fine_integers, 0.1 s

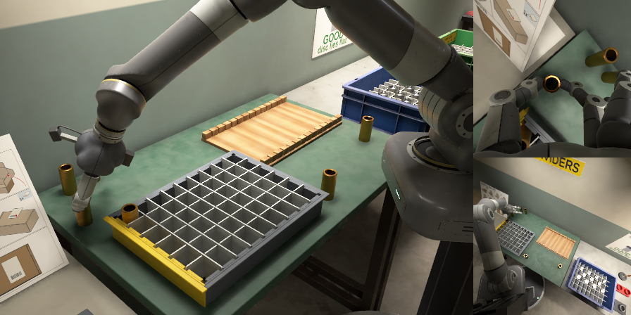R 815 41 925, 44 -3 -90, 12 -99 10, 27, tips 0 -28 175, 30 119 162, 0 23 177, -30 117 164. Base. Camera 433 822 1501, 5 -86 -51, -100 -7 2
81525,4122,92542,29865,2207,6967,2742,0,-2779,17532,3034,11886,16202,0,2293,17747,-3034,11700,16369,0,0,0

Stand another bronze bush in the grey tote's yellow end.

81536,4129,93126,29862,2210,6972,1226,0,-420,16653,3034,11086,16802,0,-1055,16185,-3034,11000,16869,8,0,1
